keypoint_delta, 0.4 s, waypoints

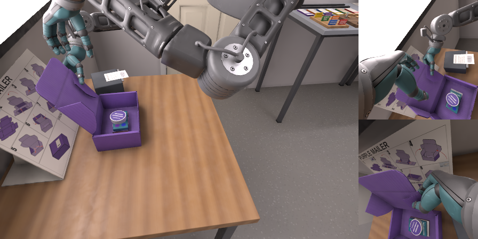R -333 402 581, 50 45 -74, -80 57 -19, 1, tips 15 28 123, 21 44 123, 4 45 124, -12 48 119. L -273 258 538, 6 100 -2, 90 -6 -44, 74, tips 15 -2 124, 21 -91 126, 4 -92 125, -13 -92 122. Base. Camera 1275, 2 69 72, 100 -2 0

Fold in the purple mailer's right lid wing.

R505506500496505500503500502t500529489i498487493m501487491r500500500 L419536492507499517504502483t500500500i500500500m500500500r500500500 B500500500
